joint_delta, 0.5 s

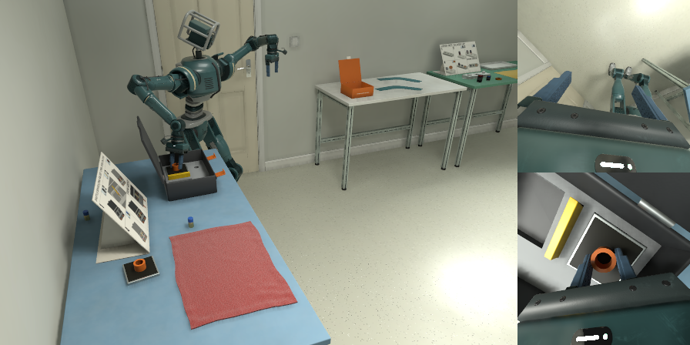R joints 33 106 -69 107 -106 54 -77, 262 -604 55, 2 -29 -96, -100 -1 -1, 40. L joints 148 68 -125 113 116 -101 41, 362 333 334, 0 0 -100, 0 -100 0, 110. Torso joints 416. Base. Camera 1504 -2018 945, -42 78 -46, 89 46 -3

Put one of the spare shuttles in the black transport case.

R493489494495487490512490 L500502500500499500499500 B500500500
